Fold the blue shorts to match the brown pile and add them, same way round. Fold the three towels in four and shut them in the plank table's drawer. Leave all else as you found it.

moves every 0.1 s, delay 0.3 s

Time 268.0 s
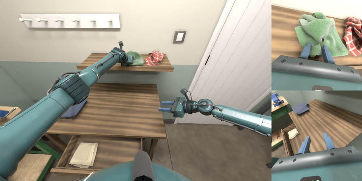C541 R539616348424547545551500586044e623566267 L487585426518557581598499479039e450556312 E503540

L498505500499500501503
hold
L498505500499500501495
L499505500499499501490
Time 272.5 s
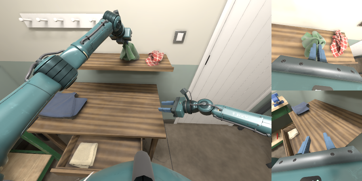C541 R539616348424547545551500586044e623566267 L484545418517558580598500480007e443541313 E503540

L495494472495500502500
L495496466494500502500
L494498462494500501500
L494499460494500501500
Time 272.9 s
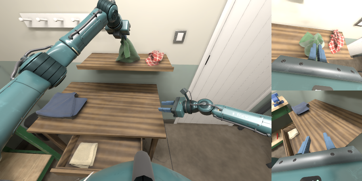C541 R539616348424547545551500586044e623566267 L483539408516561578598501480007e435540312 E503540

L494500460494500501500
L496499463494500501500
L497501466493500501500
L498504470491500502500
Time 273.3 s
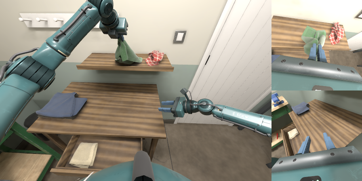C541 R539616348424547545551500586044e623566267 L480538392515567573598501480007e426542310 E503540

L498508473489500502500e497497499
L498511476489500502500e497498499
L498515477489500502500e497501499
L499519478489500502500
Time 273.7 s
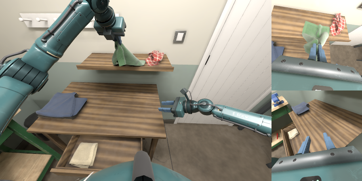C541 R539616348424547545551500586044e623566267 L479540379513576564598500480007e422542309 E503540

L499522480490500502500
L499523482491500502500e495503499
L499523484491500502500e492499498
L498523485491500502500e491498498
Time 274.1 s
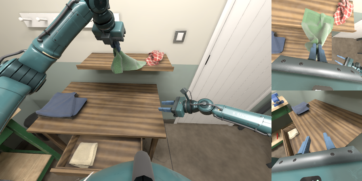C541 R539615348424547545551500586044e624566267 L479547369511585552598500480007e421544309 E503540

L499523486492500502500e492499498
L499521489493499502500e494501498
L499519491493499501500e497503499
L500512494e500503500
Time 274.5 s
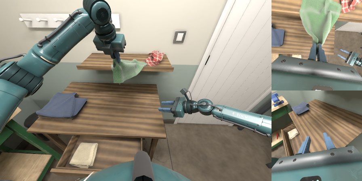C541 R539616348424547545551500586044e623566267 L478557363508591541598501479007e417544308 E503540

Le500502500
hold
hold
hold
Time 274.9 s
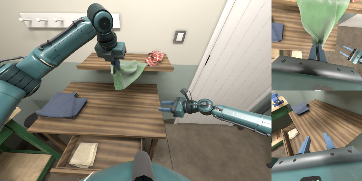C541 R539616348424547545551500586044e623566267 L478562360507593536598500480007e416545307 E503540

hold
hold
hold
hold
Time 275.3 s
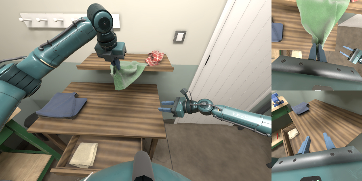C541 R539616348424547545551500586044e623566267 L478562360507593536598500480007e416545307 E503540

hold
hold
hold
hold
